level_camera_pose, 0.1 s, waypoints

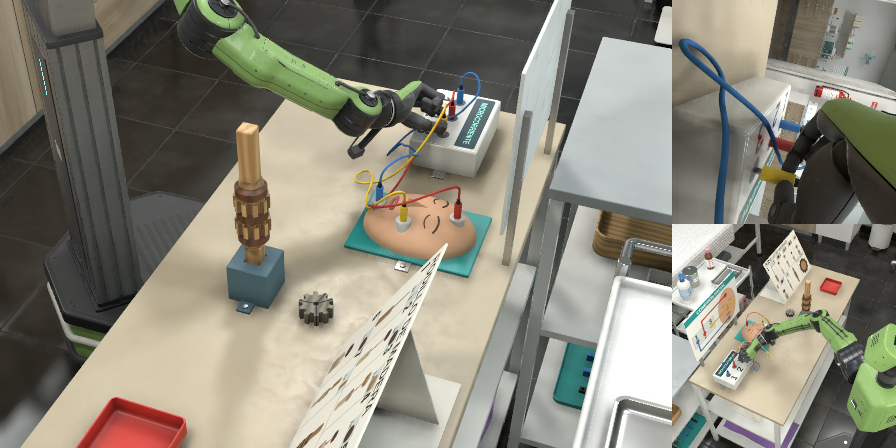R 213 1067 1581, 91 41 0, 2 -3 100, 1, tips 17 35 106, 18 57 108, 7 45 63, -10 43 56. Base. Camera 1155, 0 64 77, 100 0 0
R553767645591541500502497600001t500500500i500500500m500500500r500500500 B500500500

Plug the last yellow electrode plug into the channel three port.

R553768645591541499502497600001t503520488i504481487m500499501r500500501
